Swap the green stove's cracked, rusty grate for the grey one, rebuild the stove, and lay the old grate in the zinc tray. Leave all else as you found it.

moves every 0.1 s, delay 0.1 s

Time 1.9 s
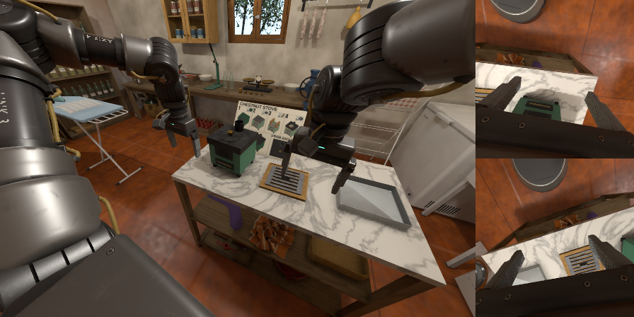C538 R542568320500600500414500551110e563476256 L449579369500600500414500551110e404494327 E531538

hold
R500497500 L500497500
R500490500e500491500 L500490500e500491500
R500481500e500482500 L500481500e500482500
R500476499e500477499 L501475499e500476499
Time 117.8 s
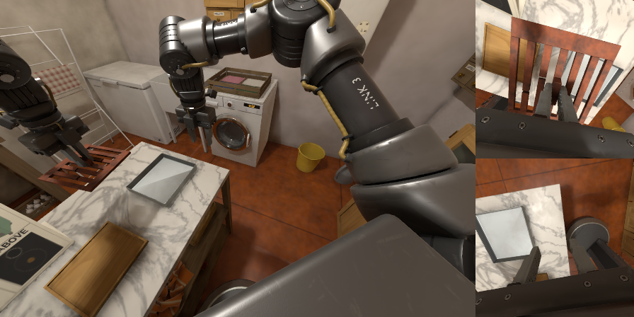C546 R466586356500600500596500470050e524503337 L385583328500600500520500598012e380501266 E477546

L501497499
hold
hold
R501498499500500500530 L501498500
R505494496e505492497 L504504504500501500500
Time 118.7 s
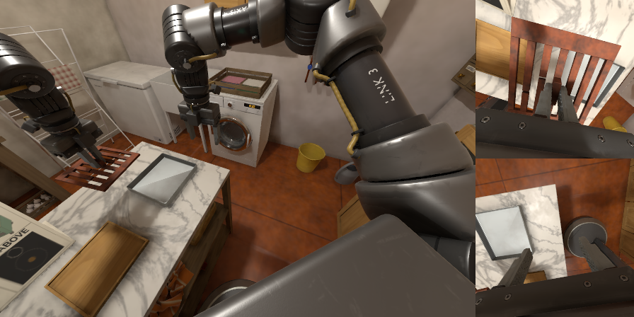C546 R472578352500600500596500470080e532496335 L390593335500600499524501597012e384508274 E478546

R526471483 L523538529501504501500
R520477486e522481490 L523539529501504500500
R513484490500500500500e514482489 L522539528501504500500
R506491494e507488492 L522539528500504500500e531539529
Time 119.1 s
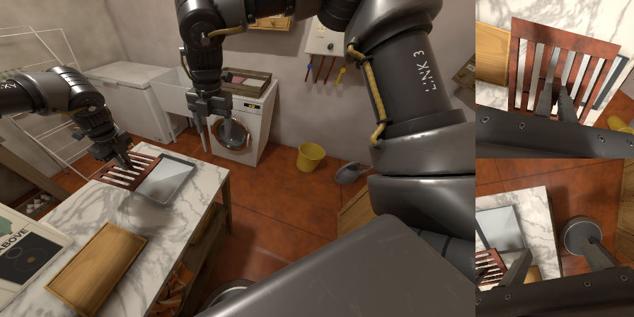C546 R480570347500600500596500470080e540489332 L398608345500600500528500596012e390517284 E477546

L521539529500504501500
L521538529501504501500
L520535527501504500500
L517527521500503500500e543541517
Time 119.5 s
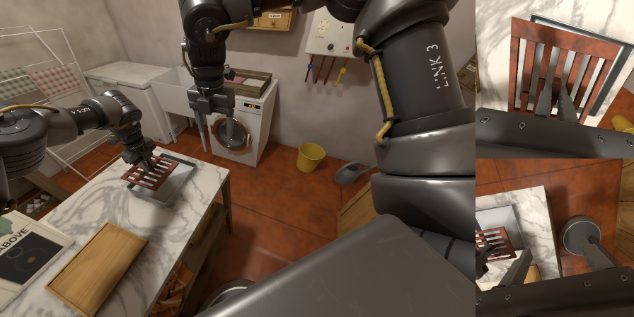C546 R481568347500600500596500470080e542486330 L407627358500600500534500594012e409538297 E477546

R501499498 L512518514500502501500e537532511
L506507507501501501500e519516505
Le506504502
hold
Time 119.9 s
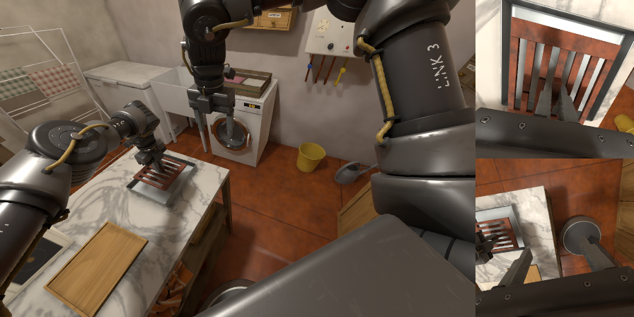C546 R481568347500600500596500470080e541486330 L410632363500600500536500593012e418547301 E477546

hold
hold
hold
hold
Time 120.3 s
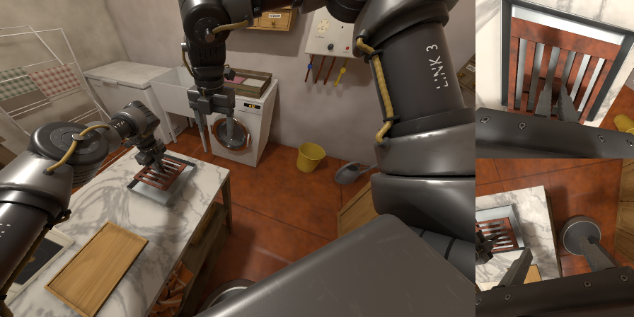C546 R481568347500600500596500470080e542486330 L410633363500600500536500593012e419548301 E477546

L501496500
hold
hold
L500497500
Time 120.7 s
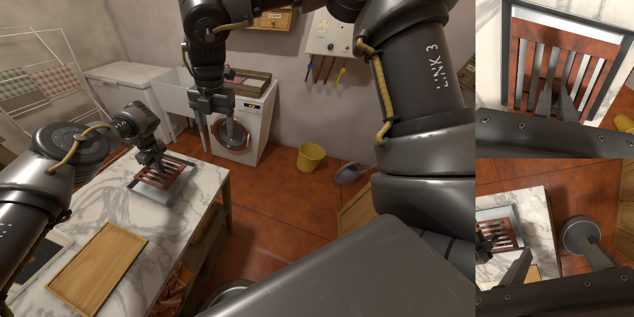C546 R481568347500600500596500470080e542486330 L410632363500600500536500593012e419548301 E477546

hold
hold
L498504501
L496511502
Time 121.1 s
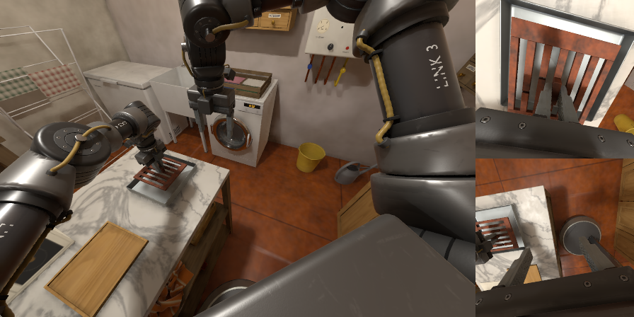C546 R481568347500600500596500470080e542486330 L410633364500600500536500593012e420549301 E477546

L497520501
L499524500
L500524499
L500519499
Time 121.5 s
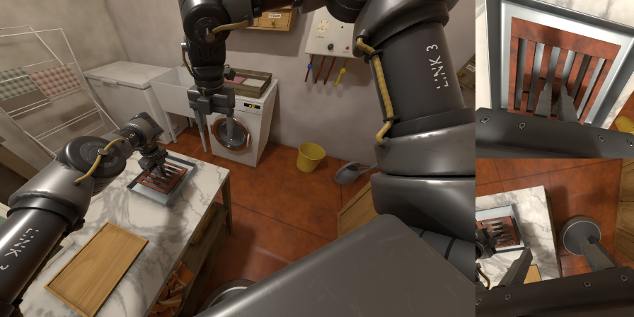C546 R481568347500600500596500470080e542486330 L409644364500600500536500593012e423558301 E477546

L501514499e507518497
L501509499e509517498
L501503499e505509498
hold
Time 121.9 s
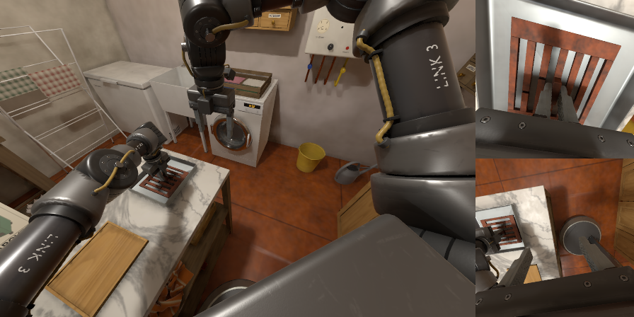C546 R481568347500600500596500470080e542486330 L409649364500600500536500593012e426565300 E477546

hold
hold
L500500500500500500528
hold
hold
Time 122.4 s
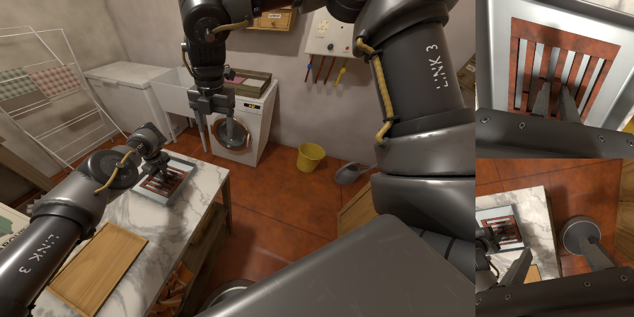C546 R481568347500600500596500470080e542486330 L409649364500600500536500593025e425565301 E477546

hold
hold
hold
L500496500
L499488500e496489501
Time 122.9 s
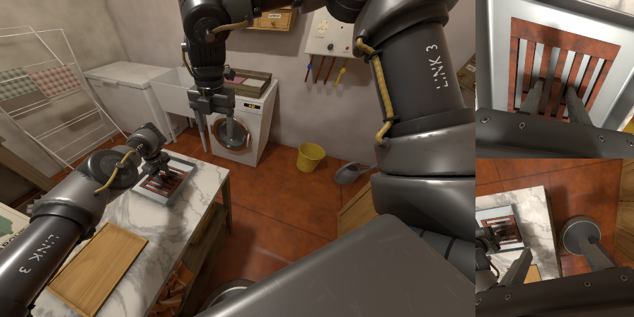C546 R481568347500600500596500470080e542486330 L409649364500600500536500593040e425565301 E477546

L499477499500499500540e490476502
L498466494e481465501
L497459486e463457496
L496458478e446454488
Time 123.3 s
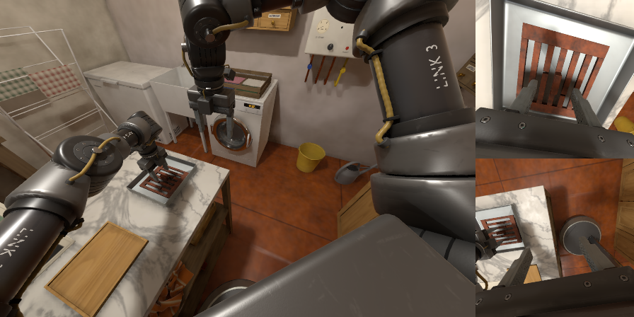C546 R481568347500600500596500470080e541487330 L408637361500600500535500594073e416551300 E477546

L495458473500501500500e441455481
L494462469e449458478
L495468471e461466479
L497478477e475474484
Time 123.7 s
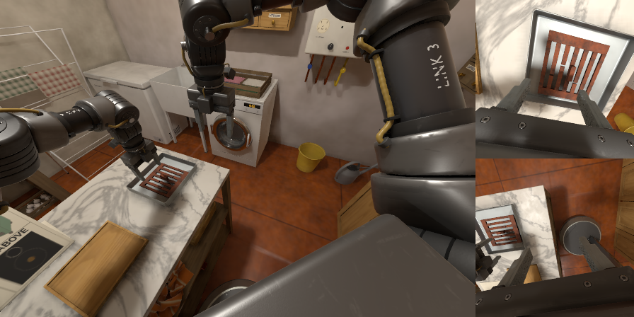C546 R481568347500600500596500470080e542486331 L407621350499600501536499593080e396534292 E478546

L498488485e487483490
L499495493
hold
hold
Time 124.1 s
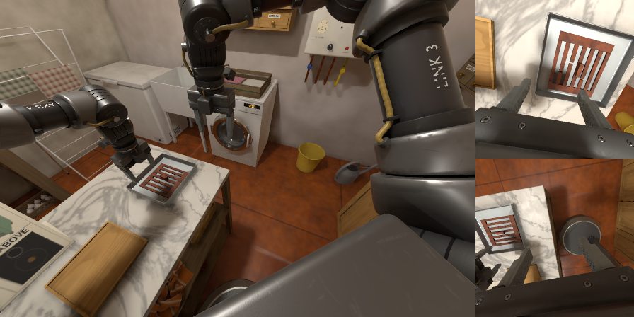C546 R481568347500600500596500470080e542486330 L406617346500600501536500593080e392529289 E477546

L500500499
hold
hold
hold
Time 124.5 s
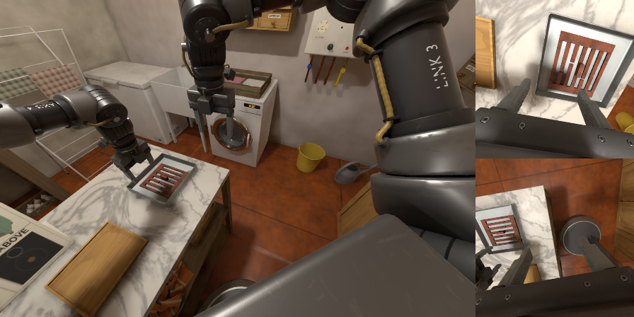C546 R481568347500600500596500470080e541486331 L406617346500600500536500593080e392530289 E477546

hold
hold
hold
hold
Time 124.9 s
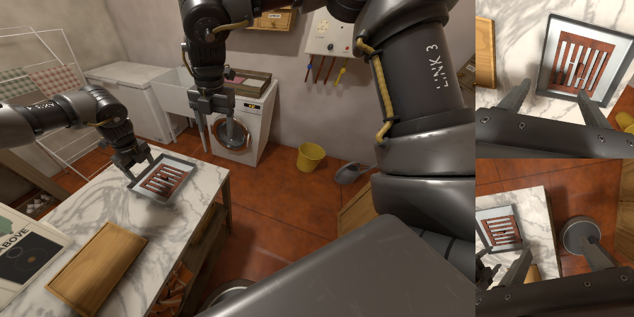C546 R481568347500600500596500470080e542486330 L406617346500600500536500593080e392530289 E477546

done
